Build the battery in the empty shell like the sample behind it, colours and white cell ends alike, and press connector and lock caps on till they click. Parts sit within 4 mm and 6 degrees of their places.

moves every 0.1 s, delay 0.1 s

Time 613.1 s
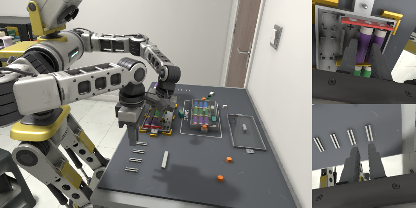C527 R485603385500600500482500402015e430546338 L499624447473596504405473517022e482560509

L502481503
L504473509
L504474523500500498500e501480524
L502483540500500497500
L501490553499500496510
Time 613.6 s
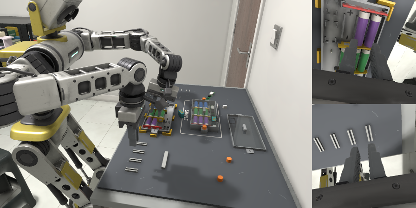C527 R485603385500600501482501402015e430546338 L501612454475597504405475517022e483552520

L501493560499500496500
L501494562499500495500
L501495563500500495500
L501497563500500496500
L500498563500500496500e472497552
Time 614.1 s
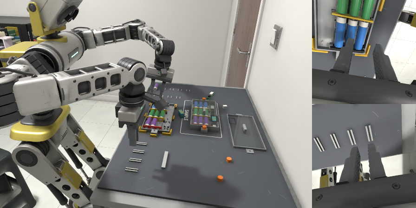C527 R485603385500600501482501402015e430546338 L501609488485599502403484517032e474548553

L500500563499500495500e468498549
L501500563499500495500
L501502563500500495500
L501503563500500495500
L501506559500500496500
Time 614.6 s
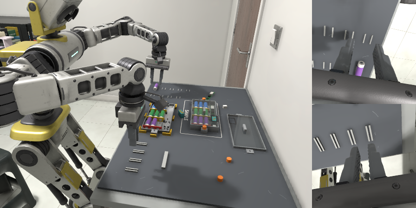C527 R485603385500600501482501402015e430546338 L502609523494600501402494517032e454550577

L500509552500500496500
L500512538500500497500
L501513521
L501510508
L500505502
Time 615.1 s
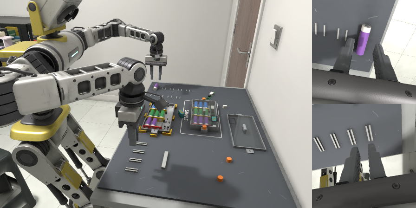C527 R485603385500600500482501402015e430546338 L502615544499600500402499517032e443554585

hold
hold
hold
L500505502500500499500
L500511504
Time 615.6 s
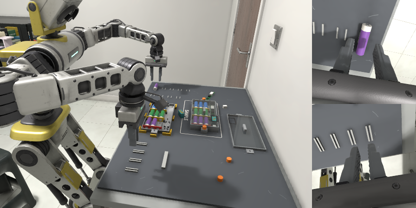C527 R485603385500600500482500402015e430546338 L502616544500600500401500517032e443554585

L500518505
L501522505
L500520503e501501499
L500514501e502500499
L501506500
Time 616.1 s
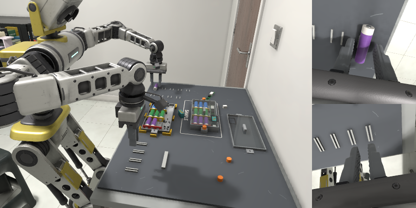C527 R485603385500600500482500402015e430546338 L502626546500600500401500517032e443556585

L500502500
hold
hold
L500500500500501500482
hold
hold
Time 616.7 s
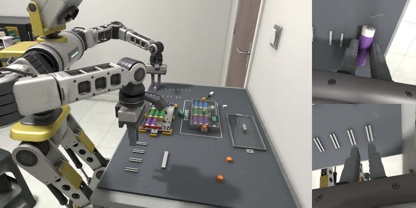C527 R485603385500600500482500402015e430546338 L502626546500600500402500518017e443557585

L500500500500500500495
L500499500
L500492500
L500484500
L500473500
L500466500
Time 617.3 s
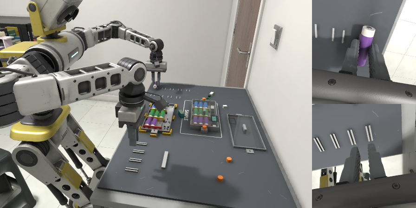C527 R485603385500600500482500402015e430546338 L502620546500600500402500518017e442555585

L500470500
L500480499
L500490500
L500497500
hold
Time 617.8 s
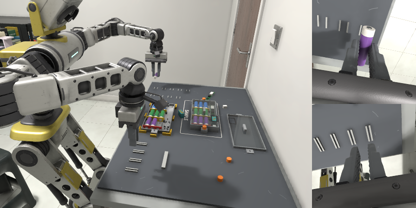C527 R485603385500600500482500402015e430546338 L502610546500600500402500518017e442553585

hold
R502500505500503500500
R504500512500507500500
R507500522500514500500
R510500532500520500500
R513500543500526500500
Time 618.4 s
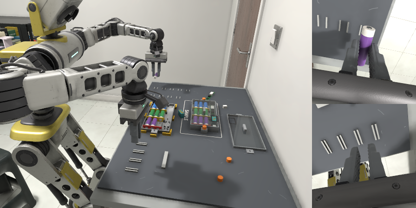C527 R487603393500600500467500406015e439542342 L502610546500600500402500518017e442553585

R515500548500530500500e541480530
R514500545500528500500e536482531
R512500537500523500500e528488527
R508500526501516500500e518493519
R504500515501510500500
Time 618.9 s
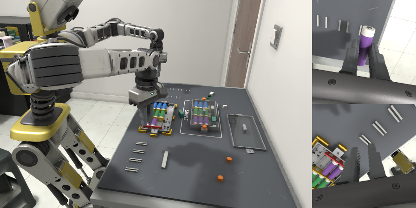C527 R494603415500600499427499432015e456534357 L502610546500600500402500518017e442553585

R502500507
hold
hold
hold
B500500497
